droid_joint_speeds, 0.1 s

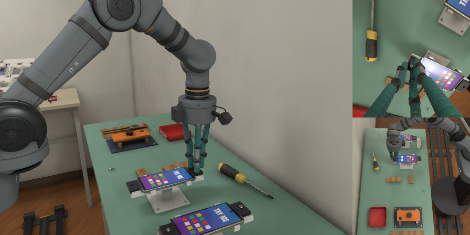R joints 39 -43 39 88 -17 62 -166, 594 -71 937, -1 0 -100, -46 -89 1, 20. Torso joints 769. Base. Camera 241 -630 1307, 44 84 -33, 88 -47 -2

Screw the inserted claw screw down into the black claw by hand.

[0.01, -0.01, -0.01, 0.01, 0.00, -0.01, 0.00, 1.00, 0.000, 0.000, 0.000, 0.00]
